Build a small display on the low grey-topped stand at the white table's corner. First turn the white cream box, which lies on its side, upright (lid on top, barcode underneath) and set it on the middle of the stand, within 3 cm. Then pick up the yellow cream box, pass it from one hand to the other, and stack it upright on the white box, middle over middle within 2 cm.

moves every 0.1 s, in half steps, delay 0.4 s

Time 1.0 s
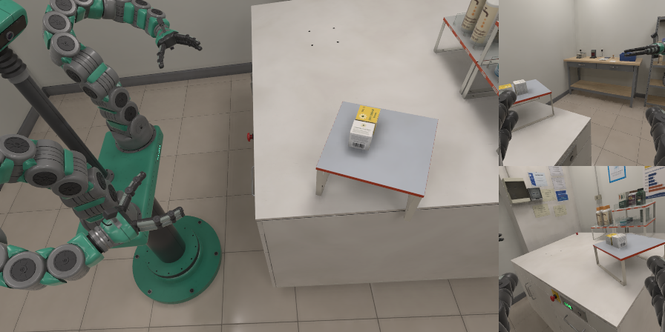C552 R420670364570507571570515430126t500425646i512574647m488574647e321638342 L416670510549507413413509452126t500575645i512426647m488426647e328635558

hold
R511504504t500506500i500494500m500494500
R529508509t500512500i500489500m500489500
R550512517t500511500i500489500m500489500
R565516522498498500500t500509499i500490499m500490499
R581520525498496500500t500507500i500489500m500489500
R595524527496496501500t500506500i500489500m500489500
R604526531496494501500t500506500i500495500m500495500
R609526529494494501500t500506500i500496500m500496500
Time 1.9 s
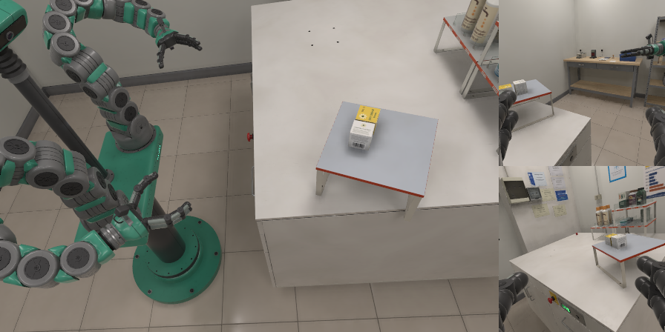C552 R427672366570507571570515430108t500437646i512562647m488562647e325639340 L416670510549507413413509451126t500575645i512426647m488426647e328635558

R609524529492492499500t500507500i500496500m500496500e619506482
R611526526492492499500t500499500e624506489
R611526526492490499500t500509501i500488500m500488500
R611526526492490499500t500502500i500499500m500499500
R611526526492492499500t500504500i500497500m500497500
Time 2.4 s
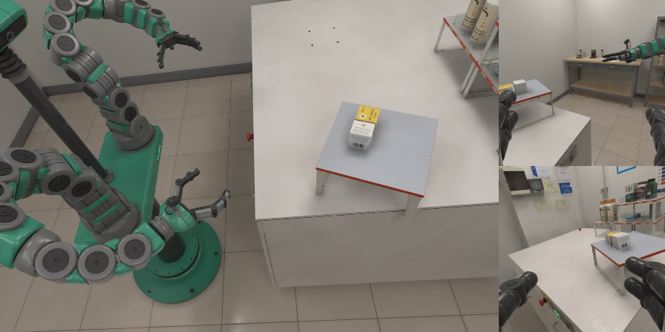C552 R453678373564510576575513435088t500446646i512551647m488551647e349642331 L416670510549507413413509451126t500575645i512426647m488426647e327635558

R611524526492492499500t500499499i500504500m500504500
R609526527494492499500
R611524528494490497500
R611526528494490497500
R611526528492492497500
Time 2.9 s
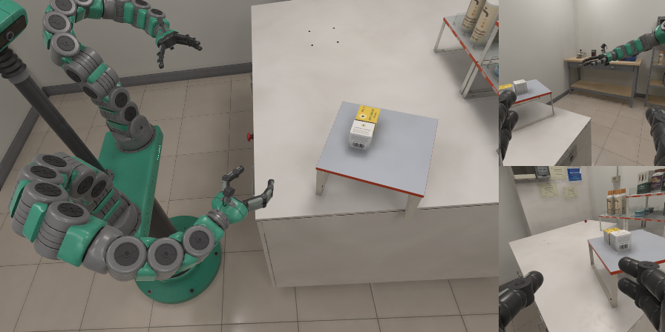C552 R481685380555516582582508443076t500451646i512545647m488545647e383644330 L416670510549507413413509451126t500575645i512426647m488426647e327635558

R610526532492492497500
R610526534494492497500
R607526535494492497500
R605528539496494497500
R600526542496496497500
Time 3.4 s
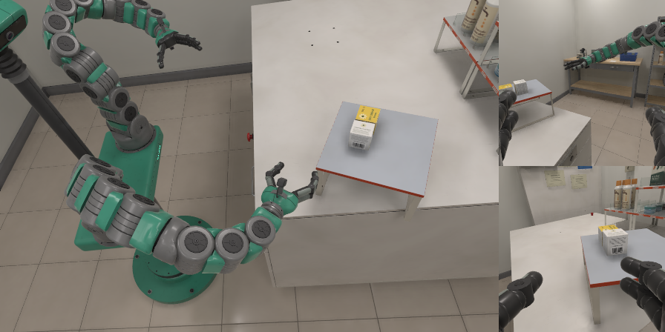C552 R509691387546521586588504452079t500451645i512547647m488547647e417652337 L416670510549507413413509451126t500575645i512426647m488426647e327635558

R590524544
R577522544500500498500e567552536
R567522544500502498500
R554516540
R542514540
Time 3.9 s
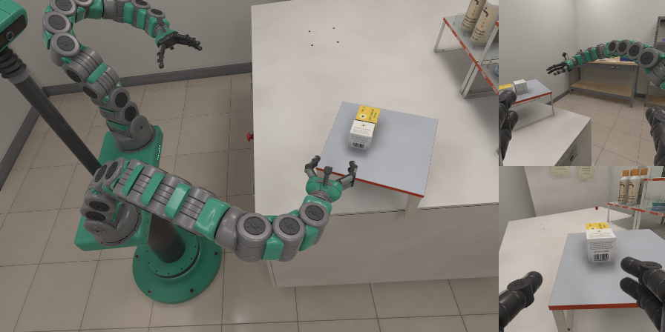C552 R536699397538525589592501460080t500451645i512547647m488547647e446667348 L416670510549507413413509451126t500575645i512426647m488426647e327635558

R531508532
R521510530 L500500500
R513508521
hold
hold
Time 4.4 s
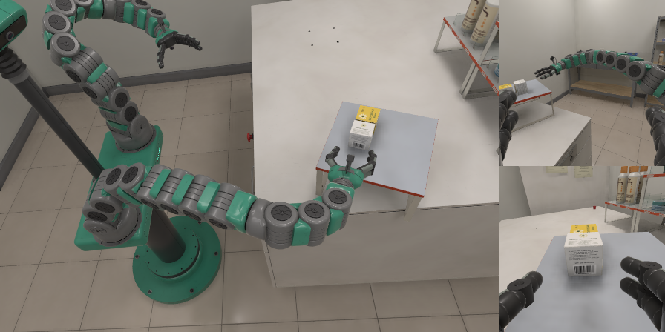C552 R550703408539525589592500460080t500451645i512547647m488547647e461679357 L416670510549507413413509451126t500575645i512426647m488426647e327635558

R500498500
hold
R502500502
R506504513
R511506528
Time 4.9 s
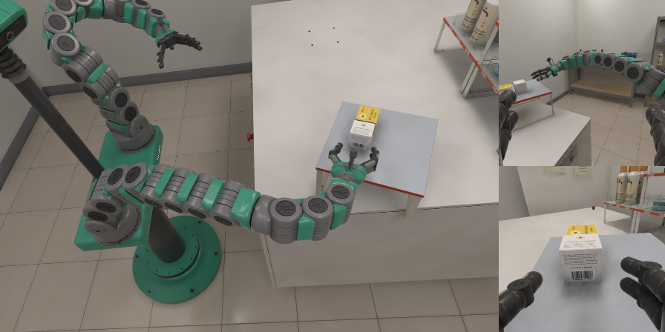C552 R553704412539524589591500460080t500451645i512547647m488547647e463681360 L416670510549507413413509452126t500575645i512426647m488426647e328635558

R517510544
R522512549
R522512549
R520510546
R517508542
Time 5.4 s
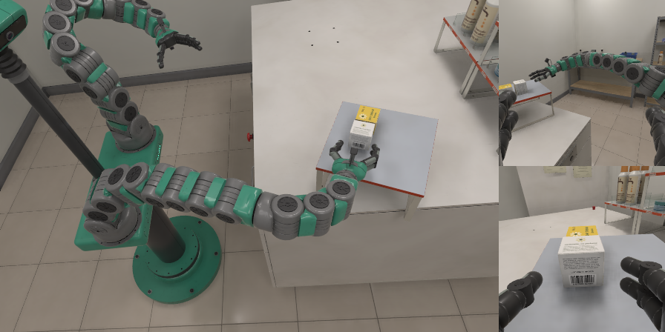C552 R554705416539524589591500460080t500451645i512547647m488547647e464682362 L416670510549507413413509451126t500575645i512426647m488426647e328635558

R514510535
R512510524
R509506518
R505504509
R501502504
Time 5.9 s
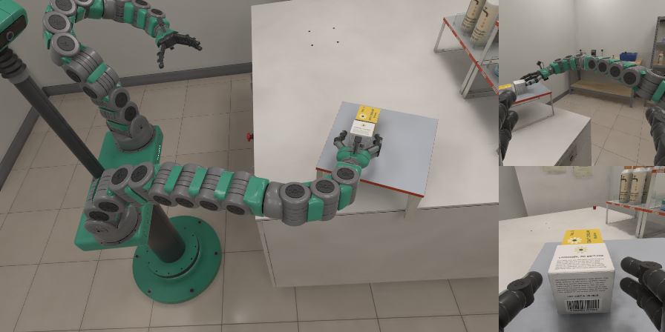C552 R559708428539525589592500460080t500451645i512547647m488547647e469686370 L416670510549507413413509451126t500575645i512426647m488426647e327635558

hold
hold
Rt500505500i500497500m500497500
Rt500510500i500492500m500492500
Rt500512500i500488500m500488500
Rt500510500i500488500m500488500
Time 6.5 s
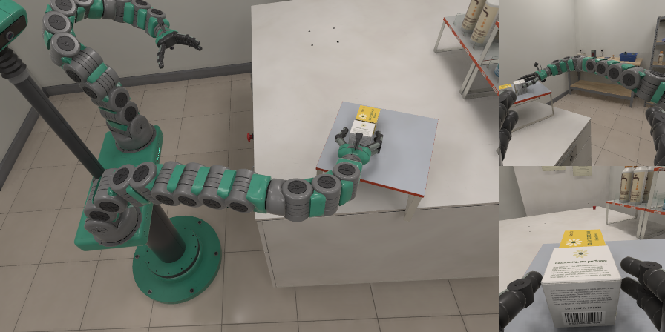C552 R561709431539524589591500460080t500451645i512547647m488547647e470688373 L416670510549507413413509451126t500575645i512426647m488426647e328635558

Rt500503500i500488500m500488500
Rt500503499i500498499m500498499
Rt500511498i500496499m500496499
Rt500519497i500493498m500493498
Ri500490498m500490498
Rt500517497i500487498m500487498
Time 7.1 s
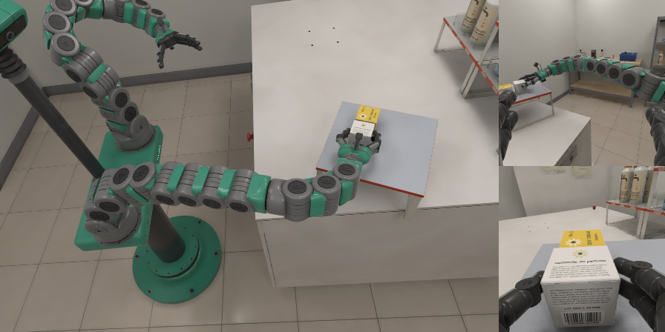C552 R561709431539524589591500459062t500459646i512538647m488538647e470688373 L416670510549507413413509451126t500575645i512426647m488426647e328635558

R500496498i500486498m500486498
R496484497500502500500
R493470493500504500500
R484464487500510500500
R475468481500516500500e449424503
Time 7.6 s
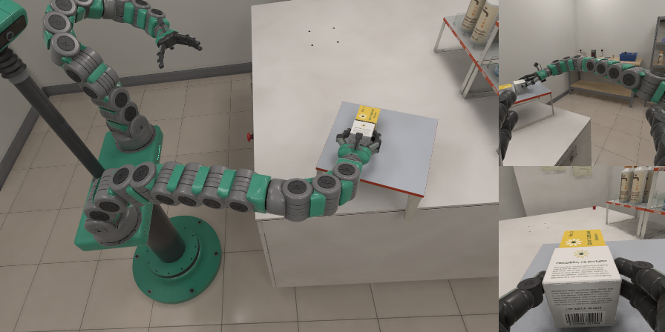C552 R561709431539524589591500459060t500462645i512538646m488538646e470688373 L416670510549507413413509451126t500575645i512426647m488426647e327635558

R464482484500518500500e439428501
R466506484498516500500
R474522487498512502500
R485524491498510502500
R492524497 L500500500
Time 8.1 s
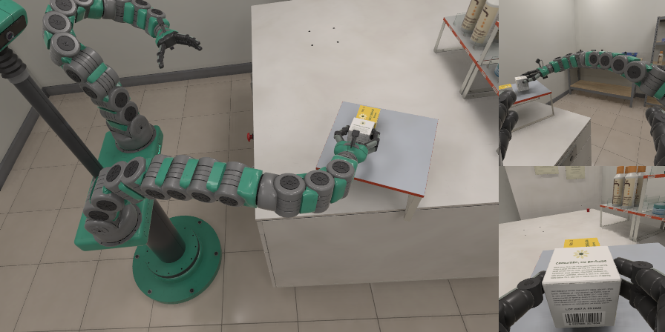C552 R558703428546524586588500453059t500462645i512538646m488538646e464677373 L416670510549507413413509452126t500575645i512426647m488426647e328635558

R498516498498502500500
R500510500
hold
hold
R500500500t500513498i500489499m500490499
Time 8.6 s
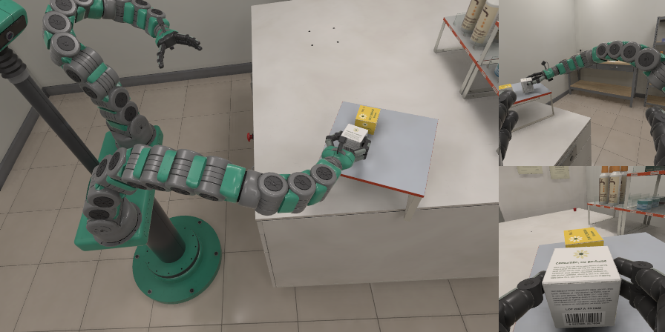C552 R553707425554524580583500444059t500462645i512538646m488538646e455670372 L416670510549507413413509452126t500575645i512426647m488426647e327635558

R500502500t500505500i500496500m500496500
R500502500t500499500i500501500m500501500
Rt500499500i500501500m500501500
Rt500499500i500502500m500502500
R498498498t500498500i500502500m500502500
R490494486500500502500t500495500i500505500m500505500
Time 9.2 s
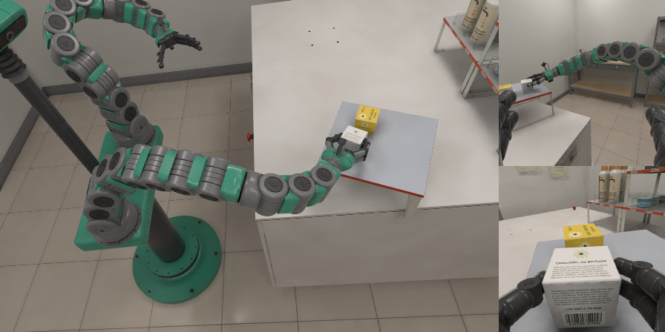C552 R553709425555524580583500444060t500461645i512539647m488539647e455670372 L416670510549507413413509451126t500575645i512426647m488426647e327635558

R481488472495500503500t500489500i500510500m500510500
R476480463484500509500t500488500i500511500m500511500
R476474463474498518500
R478470466468498523500t500496500
R481468470468500523500
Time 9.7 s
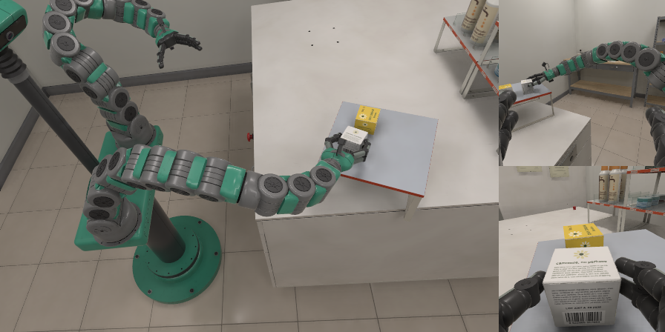C552 R552708424555525580583500444067t500457646i512542647m488542647e454670371 L416670510549507413413509451126t500575645i512426647m488426647e327635558

R486468477472500519500
R489468484477500516500
R495474491484500511500
R498478498491500505500
hold
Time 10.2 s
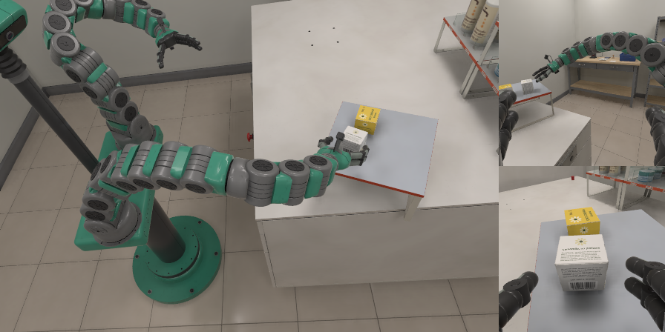C552 R546702415549549572583500444089t500446646i512552647m488552647e450655370 L416670510549507413413509451126t500575645i512426647m488426647e327635558

R500496500
R502498500500500500500
hold
hold
R506510509t500506500i500498500m500497500
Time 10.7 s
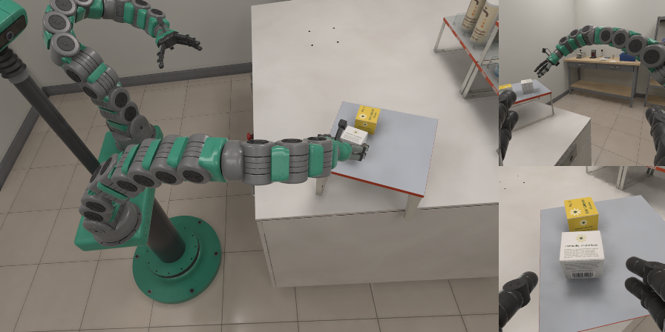C552 R544696413545561565583500444090t500446646i512553647m488553647e450650373 L416670510549507413413509451126t500575645i512426647m488426647e327635558

R515520521t500508500i500495500m500495500
R521528532
R522532534500502500500t500502500i500495500m500495500
R524534537
R523530532
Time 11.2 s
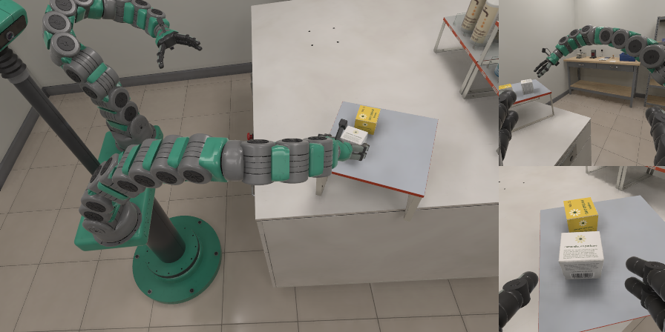C552 R545697414545562565583500444088t500447646i512552647m488552647e451650373 L416670510549507413413509452126t500575645i512426647m488426647e327635558

R519526530t500499500i500498500
R516524525t500505500i500494500m500495500
R515520521t500501500i500499500m500499500
R511516516t500504500i500496500m500496500
Rt500499500i500502500m500502500
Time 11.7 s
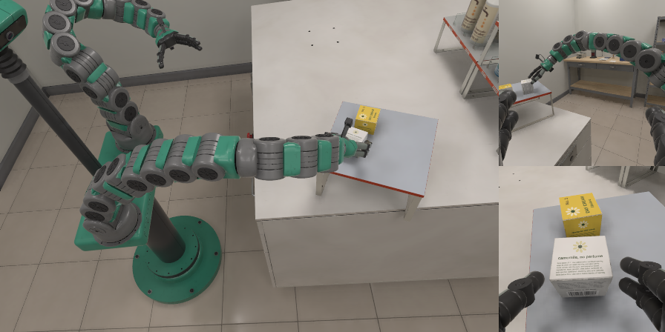C552 R551705422545562565582500443077t500452646i512547647m488546647e456657379 L416670510549507413413509451126t500575645i512426647m488426647e327635558

R502504502
hold
hold
Rt500502500i500497500m500497500
Rt500508500i500491500m500491500
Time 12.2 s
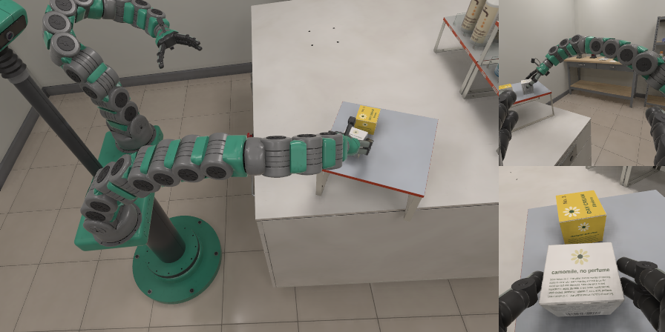C552 R554709427545562565582500443071t500455646i512543647m488543647e459661382 L416670510549507413413509451126t500575645i512426647m488426647e327635558

Rt500511500i500488500m500488500
Rt500511500i500488500m500488500
Rt500501500i500499500m500499500
Rt500504499i500498499m500498499
R498500500
R497498495507500495500t500505499i500497499
R494496491514500490500i500496500m500496500
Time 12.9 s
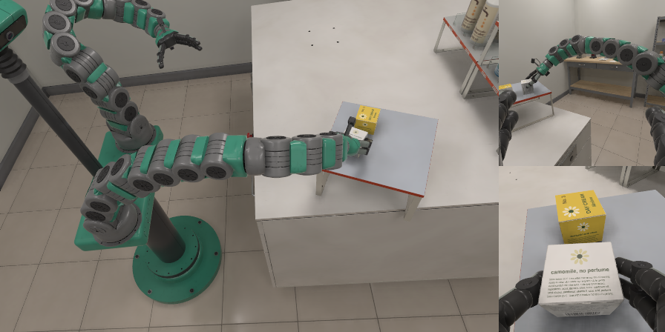C552 R554709427545562565582500443061t500459646i512538647m488538647e459661382 L416670510549507413413509451126t500575645i512426647m488426647e327635558

R489496484523500484500
R487496481530500479500
R488496478535500476500
R485500479534498478500
R483504479527498483500
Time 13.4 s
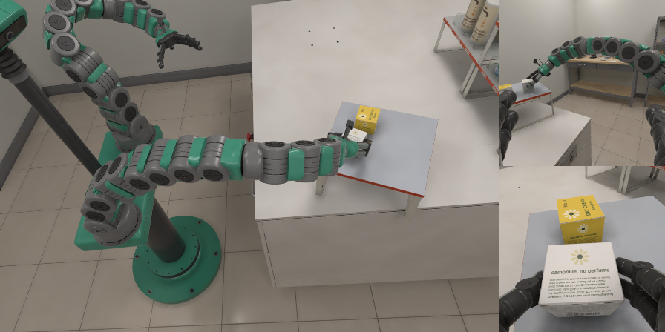C552 R553709426548555569582500443062t500459646i512539647m488539646e458660380 L416670510549507413413509452126t500575645i512426647m488426647e327635558

R484508477519500487500
R484508475
R484510475500500502500
R484512477490498508500
R485514479484498511500
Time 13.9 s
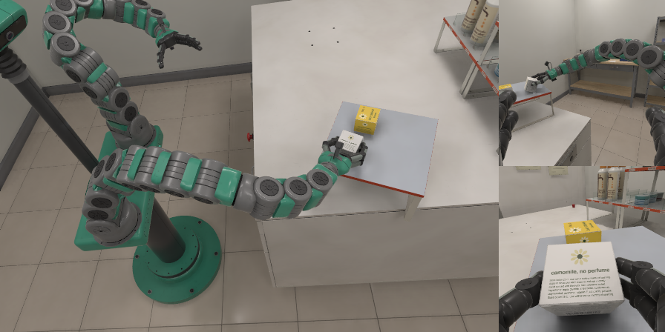C552 R549708421555524580582500443062t500459646i512539647m488539647e452668369 L416670510549507413413509452126t500575645i512426647m488426647e328635558

R487516481481500513500
R489516484481500513500
R492514488484500511500
R494512489488500508500
R495512493493500505500
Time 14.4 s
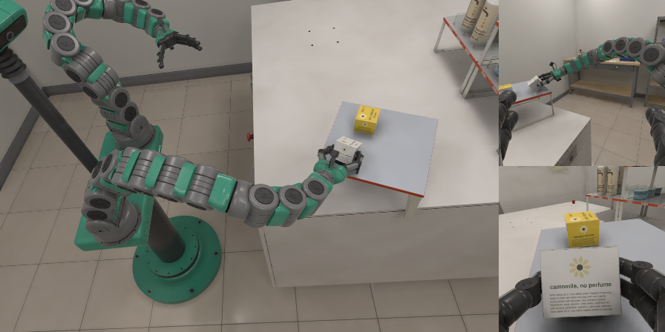C552 R545711414554530578582500443062t500459645i512538647m488539647e449666364 L416670510549507413413509451126t500575645i512426647m488426647e327635558

R497510495495500503500
hold
R500502500
hold
hold
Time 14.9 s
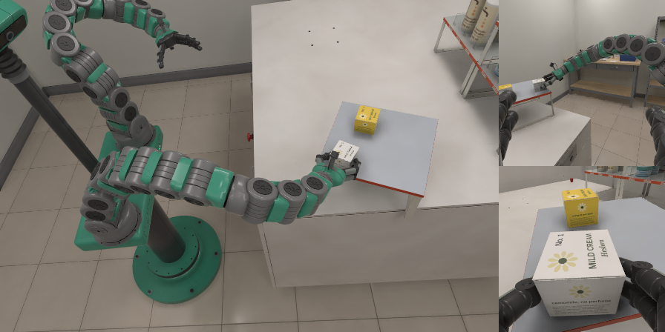C552 R543715411552542575582500443062t500459645i512538647m488538647e448662365 L416670510549507413413509451126t500575645i512426647m488426647e327635558

R500500500t500507499i500495499m500495499
Rt500512499i500491499m500491499
Rt500517497i500488498m500488498
Ri500488498m500488498
Rt500517497i500487498m500487498
R502498500
R509486506
R522472512500502500500
R543466522500510500500
R560470529500520498500
R570480539500530498500
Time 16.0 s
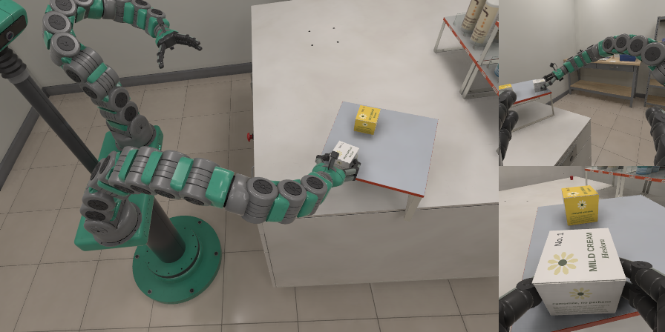C552 R543715411551543574582500443060t500461645i512538646m488538647e449662365 L416670510549507413413509452126t500575645i512426647m488426647e327635558

R574490542500538500500
R572496543500538500500
R565502536500536498500
R556506530500528498500
R547508523498522500500
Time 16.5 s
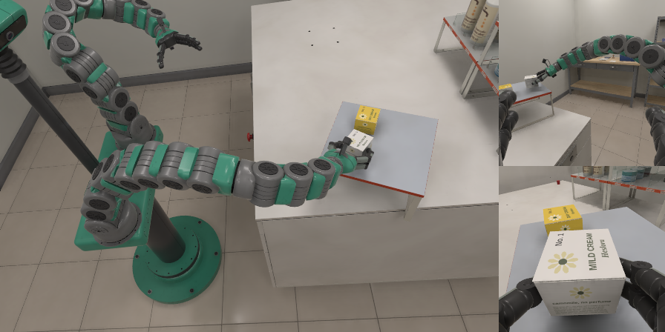C552 R555708417560543568575500434059t500461645i512537646m488537647e453661374 L416670510549507413413509451126t500575645i512426647m488426647e327635558

R535512518498514500500
R526510513500508498500
R513508506
R504504503500502498500
R500502500
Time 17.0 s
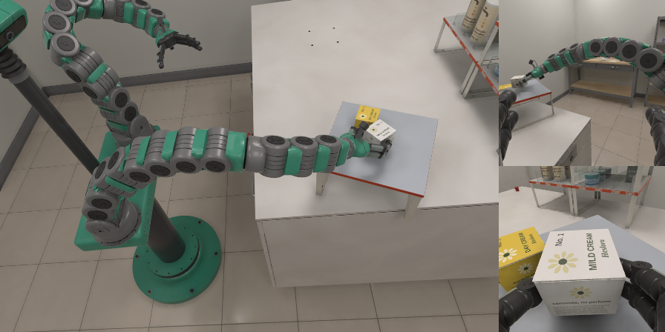C552 R572709426575544550556501417059t500461645i512537646m488537647e458663390 L416670510549507413413509451126t500575645i512426647m488426647e327635558

hold
R500502500
R498510500503500496500
R498520498505500495500
R498522498
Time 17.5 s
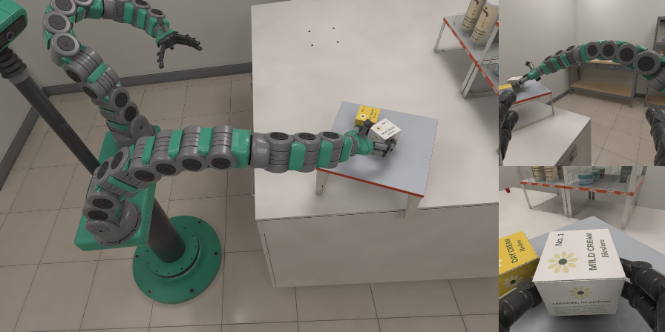C552 R575711428577543548553500415059t500461645i512537646m488537647e460665393 L416670510549507413413509452126t500575645i512426647m488426647e327635558

R498516498500500498500
hold
hold
R500500500
hold
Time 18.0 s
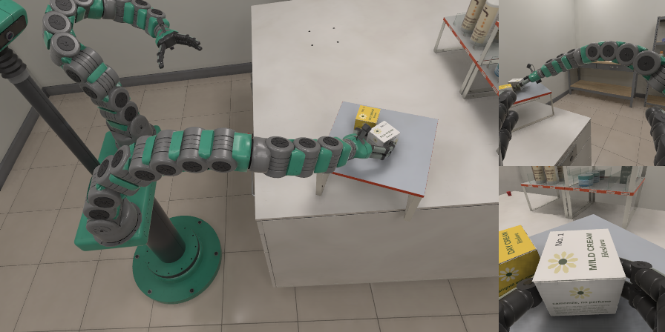C552 R575714428578540548553501415059t500461645i512537646m488537647e460667392 L416670510549507413413509452126t500575645i512426647m488426647e327635558

Rt500512499i500490499m500490499 L502500498t500497500i500503500m500503500
R500502500t500504500i500497500m500497500 L519504493t500492500i500509500m500509500
Rt500499500i500501500m500501500 L539510487t500488500i500512500m500512500
Rt500499500i500501500m500501500 L556514480500498500500t500489500i500511500m500511500
Rt500499500i500502500m500502500 L572516474502494502500t500492500i500511500m500511500
Rt500498500i500502500m500502500 L589518467504490503500t500494500i500504500m500504500
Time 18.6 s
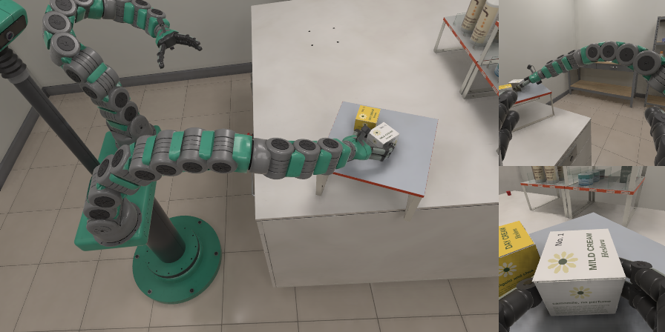C552 R575715428578540548553500415060t500460645i512537646m488537647e460668392 L417670510549507413413509451126t500573646i512428647m488428647e328635558

R498500498t500495500i500506500m500506500 L602522463505488505500t500495500i500504500m500504500
R486494489t500489500i500511500m500511500 L606522462505484507500t500496500i500499500m500499500
R469484480t500485500i500515500m500515500 L605522460507480507500t500499501i500506500m500506500e569506488
R451472469t500487500i500513500m500513500 L603520459507476507500t500502500i500501500m500501500e566504481
R438462463 L605520460507476507500t500498500i500503500m500503500
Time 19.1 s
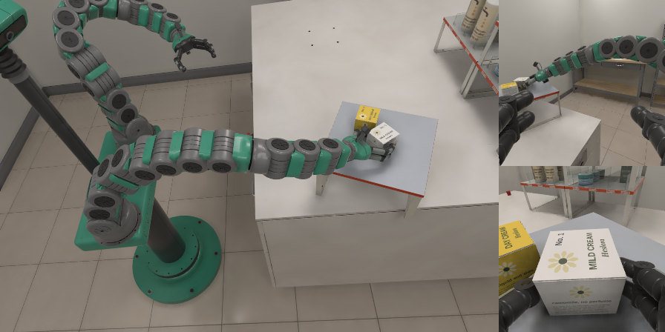C552 R575715428578540548553500415066t500457646i512541647m488541647e460668392 L435674503552509415414509449099t500559646i512443647m488443647e341638563

R426458457 L603520459506476509500t500489500i500507501m500507501
R419448451502496500500e430434447 L603520459506476509500t500499500i500501500m500501500
R418446445505490497500 L603520459506474509500t500497500i500503500m500503500
R421442441506484491500 L605520460506474509500t500503499i500498499m500498499
R428446447508480489500 L605520460506474509500
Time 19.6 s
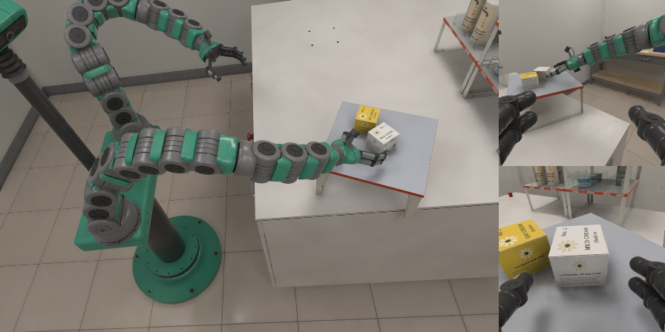C552 R563710420579539548552500415098t500441646i512557647m488557647e452660386 L463680494563517424422506437093t500556646i512446647m488446647e362640561

R436444448508480487500 L605522460505474509500
R447450454510480488500 L605524460505474509500
R456452460510482490500 L604524462505474509500i500499500m500499500
R462458463507486493500 L604524462505474509500
R467460470505490495500 L606524462505476509500
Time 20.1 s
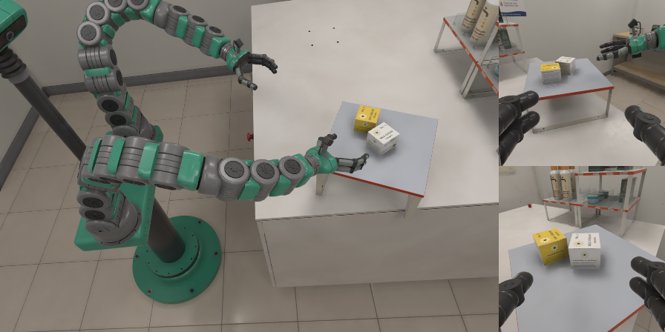C552 R543695407576531557560500420100t500441646i512558647m488557647e433649369 L491685484574527438435503424089t500553646i512448647m488448647e384642553

R476468475503494496500 L604526462503478509500
R483474483 L604522462501480504500
R490486488 L600524463502486502500
L593520466502490500500
R500500500500498500500 L584518470
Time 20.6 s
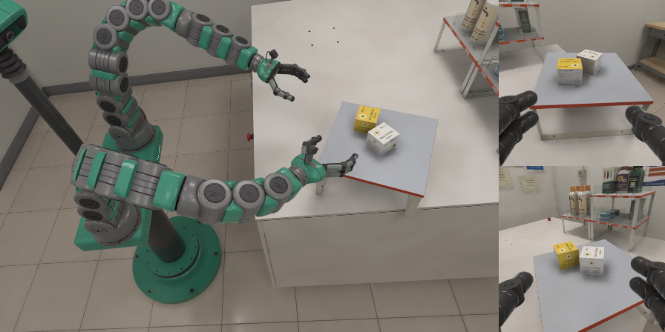C552 R533684398572521566568500427100t500441646i512558647m488558647e424647355 L518692474581536453450501414090t500554645i512447647m488447647e407642534

L574520472500494498500
L563514477
L552516479
L540512483
L531510487
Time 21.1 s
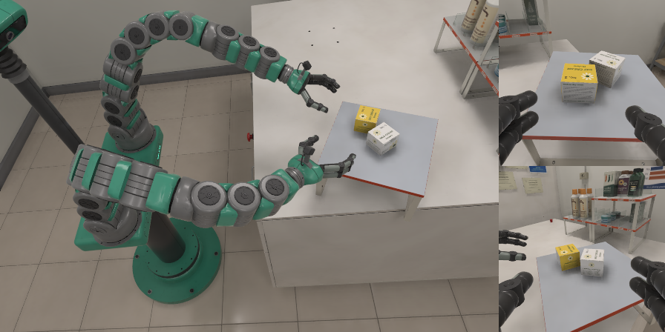C552 R531682396571521567569500427100t500441646i512558647m488558647e422645353 L542698465583540460457500410090t500554645i512447647m488447647e428644510

L517506493
hold
hold
hold
L513506494t500497500i500503500m500503500
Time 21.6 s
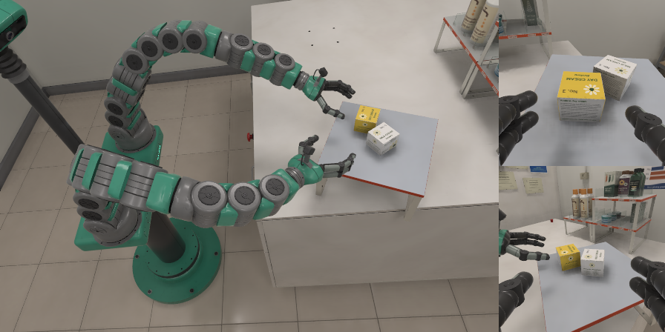C552 R531682396571521567569500428100t500441646i512558647m488558647e422645353 L553702460583540461458500409090t500554645i512447647m488447647e438649500

L529512487t500495500i500505500m500505500
L542520481t500495500i500505500m500505500
L548522480500500500500i500505500m500505500
L551522478
L547520478t500499500
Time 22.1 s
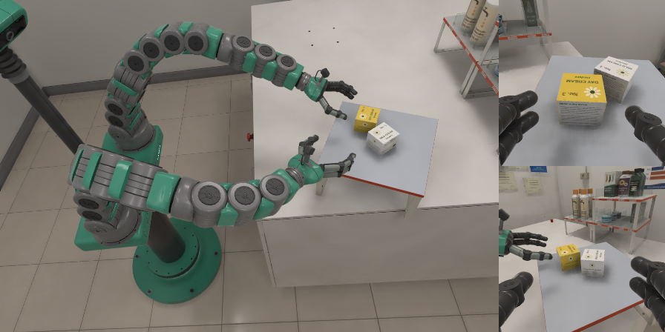C552 R531682396571521567569500428100t500441646i512558647m488558647e422645354 L555703459584539461458500409087t500553645i512448647m488448647e439651500

L542518479t500500501i500502500m500502500
L535514484t500494500i500507500m500507500
L529510487t500501500i500501500m500501500
L522508490t500499499i500499500m500498500
L513504496t500501500
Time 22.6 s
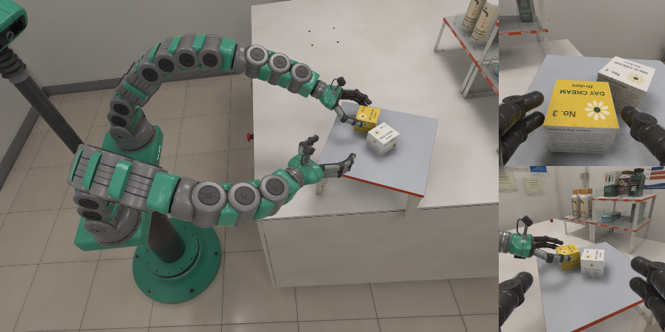C552 R531682396571521567569500428100t500441646i512558647m488558647e422645353 L567709454583540462458500409078t500549645i512454647m488454647e449659492

Li500498500m500498500
hold
hold
Lt500497500i500503500m500503500
Lt500492500i500509500m500508500
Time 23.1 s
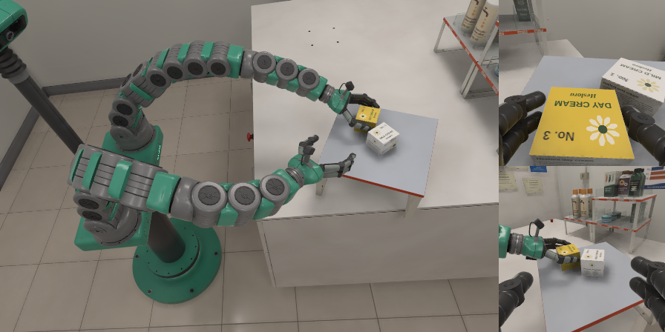C552 R531682396571521567569500428100t500441646i512558647m488558647e422645353 L573711451583539461458500409075t500547645i512455647m488454647e455665489

Lt500489500i500512500m500512500
Lt500489500i500512500m500512500
Lt500498500i500502500m500501500
Lt500492498i500505499m500504499
Lt500485497i500510498m500509498
Lt500483497i500512498m500511498
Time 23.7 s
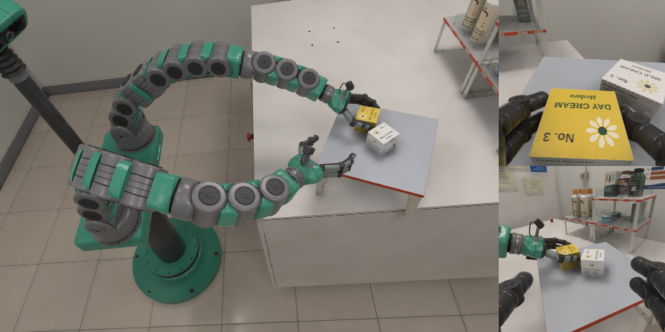C552 R531682396571521567569500428100t500441646i512558647m488558647e422645353 L573711451584539461458500409065t500542646i512460647m488460647e455665489

L498498500t500483497i500514498m500513498
R504502503 L489484502
R509502508 L479466502
R512502512 L465446502
R514502515 L454436494500504500500
R516504515 L452428473500512500500
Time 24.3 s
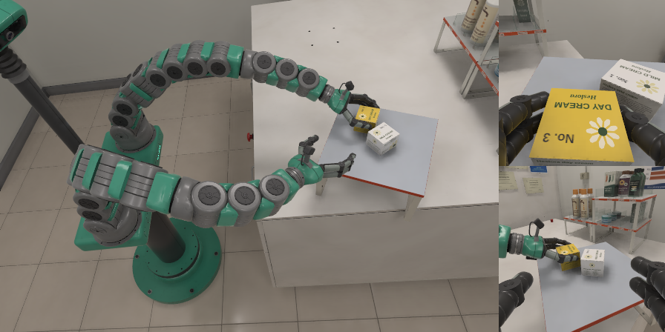C552 R531682396571521567569500428100t500441646i512558647m488558647e422645353 L572710451584539461458500409062t500540645i512461646m488461646e455665489

R516504515 L458424452500522502500
R516504515 L473440434502528502500
R514504515 L487454425502532500500
R514506513 L498468422500532500500
R512506512 L502476429498530500500
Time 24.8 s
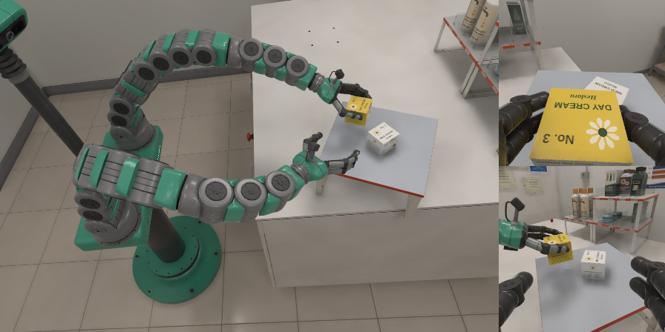C552 R535683400571521568569500428100t500441646i512558647m488558647e425646356 L562695448582538457453500412062t500540645i512461646m488461646e446653490

R510506512 L501486437498524500500
R508504510 L500492445498518500500
R509504508 L498492455498510500500
R507502507 L494496466498506500500
L495498481
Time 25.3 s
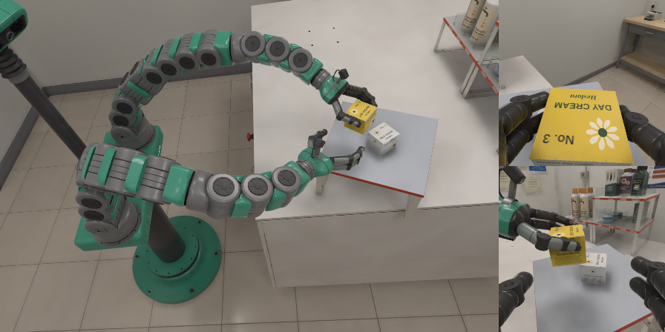C552 R538683403571521567569500428100t500441646i512558647m488558647e429648359 L559684429568540438433500426062t500540645i512461646m488461646e450654488

hold
hold
hold
R514504513t500507500i500495500m500495500
R528508525t500512500i500489500m500490500
